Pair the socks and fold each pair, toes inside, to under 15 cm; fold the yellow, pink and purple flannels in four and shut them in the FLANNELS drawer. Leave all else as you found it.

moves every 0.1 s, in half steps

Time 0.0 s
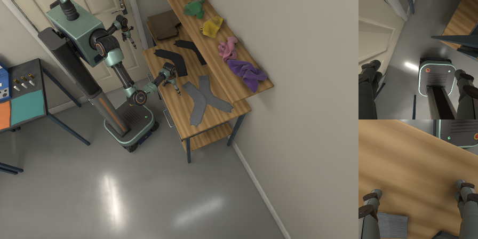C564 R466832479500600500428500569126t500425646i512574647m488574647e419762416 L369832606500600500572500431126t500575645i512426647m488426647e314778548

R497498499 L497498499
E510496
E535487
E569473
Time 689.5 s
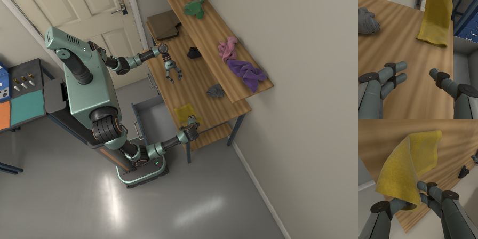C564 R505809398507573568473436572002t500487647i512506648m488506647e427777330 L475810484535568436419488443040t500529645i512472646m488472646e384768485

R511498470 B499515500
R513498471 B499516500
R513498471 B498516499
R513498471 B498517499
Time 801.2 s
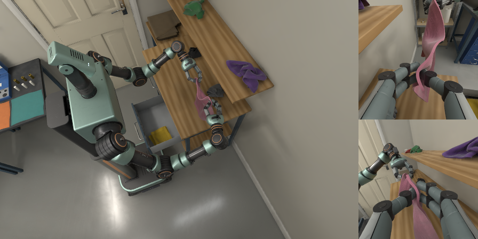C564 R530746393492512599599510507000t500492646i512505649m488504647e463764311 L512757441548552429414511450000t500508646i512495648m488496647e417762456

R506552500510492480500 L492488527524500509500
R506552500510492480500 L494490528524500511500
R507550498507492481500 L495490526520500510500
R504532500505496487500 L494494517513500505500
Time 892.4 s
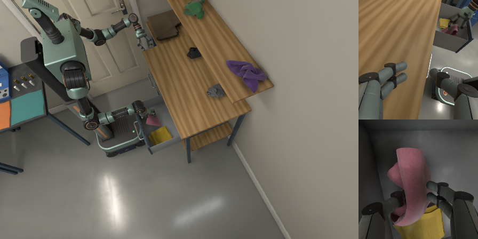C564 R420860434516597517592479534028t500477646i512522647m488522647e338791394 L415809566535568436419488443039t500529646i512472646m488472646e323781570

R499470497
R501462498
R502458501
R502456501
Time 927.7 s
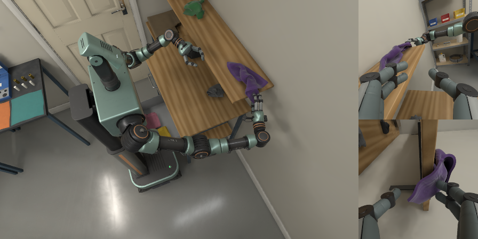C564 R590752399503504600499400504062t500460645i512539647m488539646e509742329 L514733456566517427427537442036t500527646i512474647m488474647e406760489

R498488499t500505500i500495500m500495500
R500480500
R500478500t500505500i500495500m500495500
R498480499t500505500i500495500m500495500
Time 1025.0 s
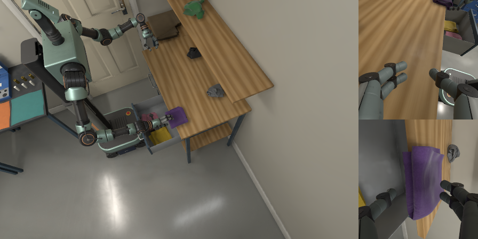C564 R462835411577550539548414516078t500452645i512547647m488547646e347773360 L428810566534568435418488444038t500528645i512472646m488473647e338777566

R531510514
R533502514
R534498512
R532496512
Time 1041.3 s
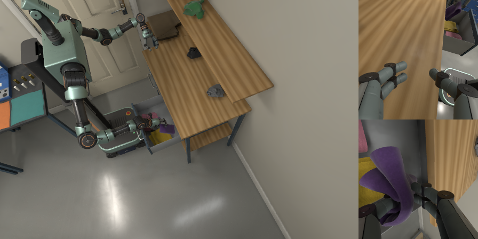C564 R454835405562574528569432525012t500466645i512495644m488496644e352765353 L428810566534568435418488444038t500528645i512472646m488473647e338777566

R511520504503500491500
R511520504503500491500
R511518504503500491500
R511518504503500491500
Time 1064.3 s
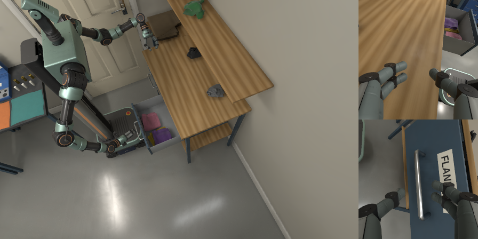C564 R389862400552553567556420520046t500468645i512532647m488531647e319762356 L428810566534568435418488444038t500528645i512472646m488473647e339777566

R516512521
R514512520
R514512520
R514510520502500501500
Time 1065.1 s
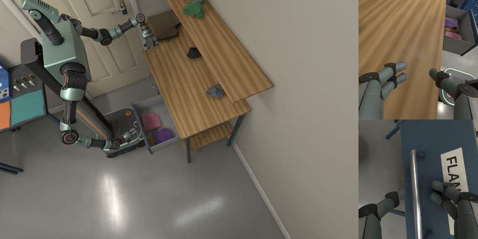C564 R394867407552553567556419519045t500468645i512532647m488528646e321769363 L428810565534568435418488444038t500528645i512472646m488473647e339777566

Rm500503501
Rm500504501
Rt500504500i500495499m500498501
Ri500494500m500497501
Rt500504501m500496501
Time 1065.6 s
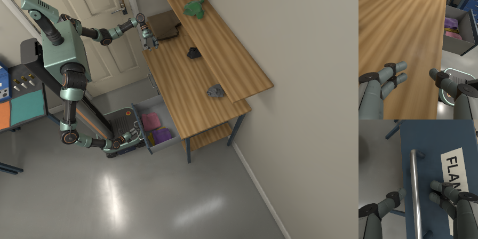C564 R395867408552553567556419519039t500471645i512528647m488526646e321770363 L428810566534568435418488444038t500528645i512472646m488473647e339777566

Rt500504500i500495500m500496500
Rt500505500i500495500m500496500
Rt500505500i500495500m500495500
Rt500505500i500495500
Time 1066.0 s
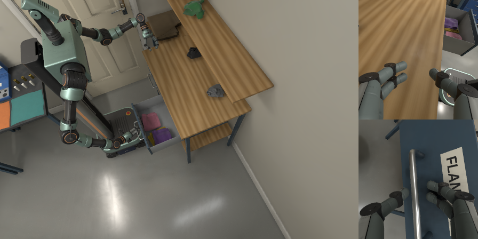C564 R395867408552553567556420519029t500476645i512523647m488521646e321770363 L428810566534568435418488444038t500528645i512472646m488473647e339777566

Rt500505500i500495500m500496500
Rt500505500i500495500m500495500
Rt500505500i500495500
Rt500505500i500495500m500495500
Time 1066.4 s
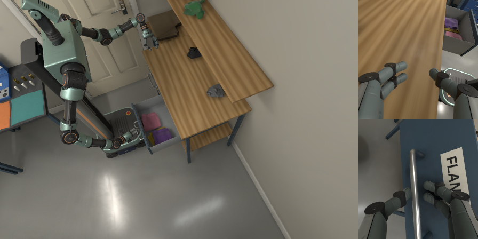C564 R395867408552553567556420520017t500482645i512517647m488516646e321770363 L428810566534568435418488444038t500528645i512472646m488473647e339777566

Rt500505500i500495500m500495500
Rt500500499i500495500m500495500
Rt500499500i500494500m500495500
Ri500494500m500495500
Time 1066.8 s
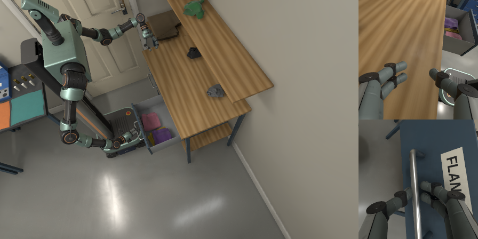C564 R395867408552553567556420520011t500483646i512511647m488510647e321770363 L428810566534568435418488444038t500528645i512472646m488473647e339777566

Ri500494500m500495500
Rt500501500i500497500m500498500
Rt500508497i500495497m500496498
Rt500516493i500490494m500491495
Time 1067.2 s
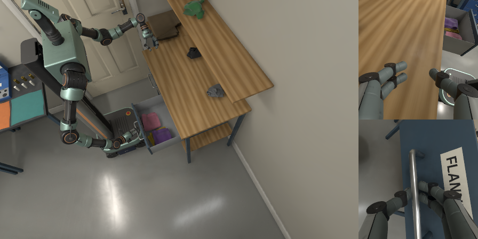C564 R395867408552553567556420520004t500484645i512507647m488505646e321770363 L428810566534568435418488444038t500528645i512472646m488473647e339777566

Rt500516493i500488494m500490495
Rt500516493i500487494m500492496
Rt500517492i500485493m500493496
Rt500519491i500484492m500492496
Ri500483492m500491496
Rt500520490
R498496499
R504496501
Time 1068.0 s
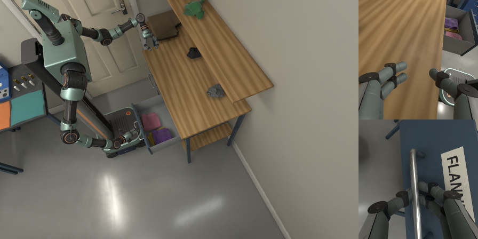C564 R395867408552553567556420519000t500487645i512506646m488500644e321770363 L428810566534568435418488444038t500528645i512472646m488473647e338777566

R509496503
R519494507
R526494510t500519491m500493496
R533492514t500519491i500490495
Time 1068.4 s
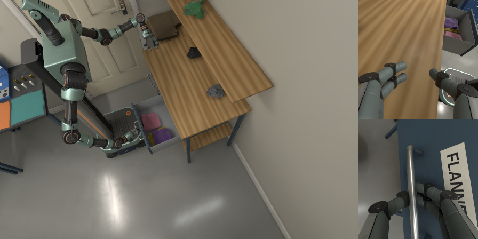C564 R398868409552553567556420520000t500489644i512497642m488496642e322772364 L428810565534568435418488444038t500528645i512472646m488473647e338777566

R540490519i500493496
R547488522
R559490526t500519491
R562490527
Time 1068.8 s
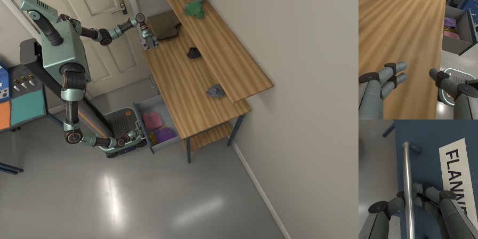C564 R404868411553553567556419519000t500489644i512496642m488493640e325774366 L428810565534568435418488444038t500528645i512472646m488473647e339777566

R561490526
R557490525
R557490525
R557490525
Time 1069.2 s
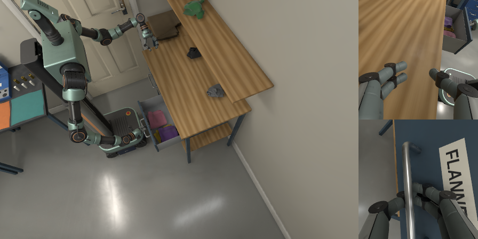C564 R413868415553553567556419519000t500489644i512496642m488493640e330778369 L428810565534568435418488444038t500528645i512472646m488473647e339777566

R557490525
R557490525
R557490525
R559490524
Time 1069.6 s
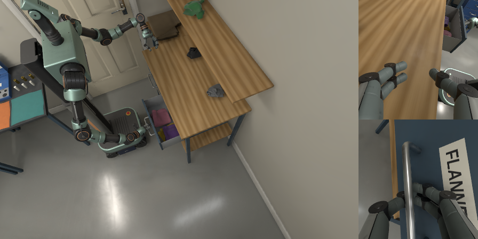C564 R421868418553552567556419519000t500489644i512496642m488493640e335781372 L428810565534568435418488444038t500528645i512472646m488473647e339777566

R559490524
R559490524
R558490523
R558490523
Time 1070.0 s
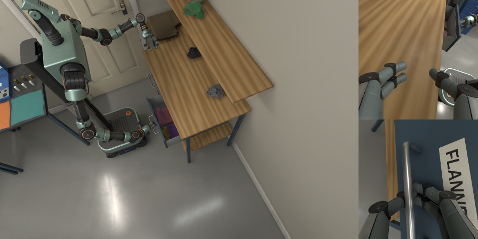C564 R430868422553552567556419519000t500489644i512496642m488493640e341784375 L428810565534568435418488444038t500528645i512472646m488473647e339777566

R558490523
R559488524
R559488524
R559490524
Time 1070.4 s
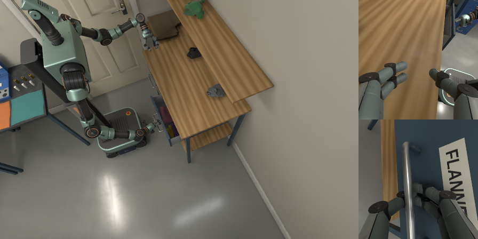C564 R438868425553552567556419519000t500489644i512496642m488493640e347786379 L428810565534568435418488444038t500528645i512472646m488473647e339777566

R558490523
R558488521
R556488521
R545488517
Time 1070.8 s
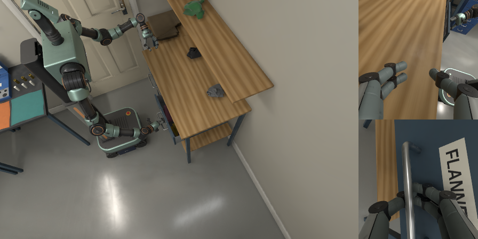C564 R446868428553553567556419519000t500489644i512496642m488493640e353788383 L428810565534568435418488444038t500528645i512472646m488473647e339777566

hold
hold
hold
R530490511
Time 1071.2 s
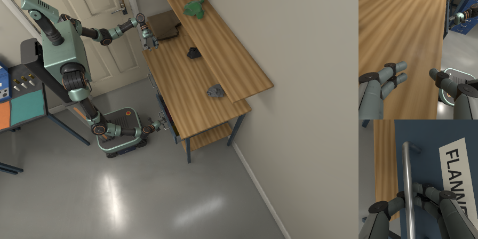C564 R448868429553553567556419519000t500489644i512496642m488493640e355788384 L428810565534568435418488444038t500528645i512472646m488473647e338777566

R543490516
R551490519m500498499
R549490518
R545490517
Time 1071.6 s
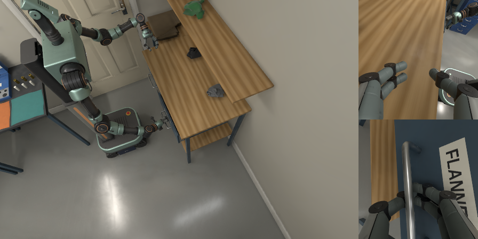C564 R453868431553552567556419519000t500489644i512496642m488493640e360789388 L428810566534568435418488444038t500528645i512472646m488473647e339777566

R541490515
R536490513
R534490511
R533490510
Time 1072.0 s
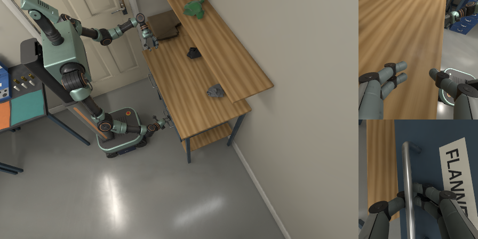C564 R457868433553552567556419519000t500489644i512496642m488493640e364789390 L428810565534568435418488444038t500528645i512472646m488473647e339777566

R529490508
R523490506
hold
hold
R521490506
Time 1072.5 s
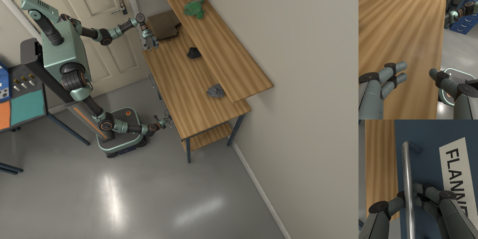C564 R459868434553553567556419519000t500489644i512496642m488492640e365789391 L428810565534568435418488444038t500528645i512472646m488473647e339777566

R523490506
R523490506
hold
R523490506
hold
R521490506i500494497
R512492502t500510495i500503500m500508502
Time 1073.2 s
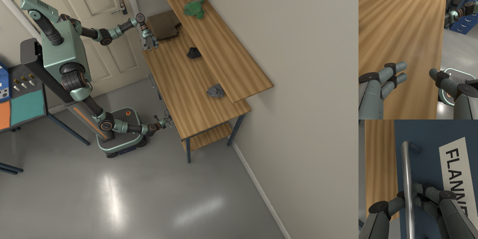C564 R459868434553552567556419519000t500489644i512496642m488492640e365789391 L428810565534568435418488444038t500528645i512472646m488473647e339777566

R501492498t500493500i500518504m500526506
R493492495t500482502i500531504m500532506
R489490494t500479502m500532506
R489490496t500484501i500520501m500532505
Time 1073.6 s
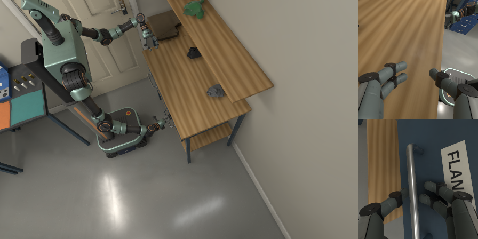C564 R456868432552553567556420519028t500472645i512522646m488512643e363789389 L428810565534568435418488444038t500528645i512472646m488473647e338777566

R492492497t500493500i500515501m500531504
R494494498m500532502
R496494499i500503500m500530501
R498494499m500528501
